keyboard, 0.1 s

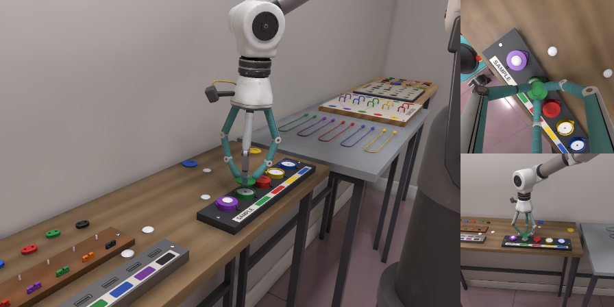R 49 318 715, 0 100 0, 13 0 99, 27, tips 0 -18 197, 17 10 198, -19 10 198. Base. Camera 374, 2 35 93, 100 -6 0

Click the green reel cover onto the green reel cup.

> x15
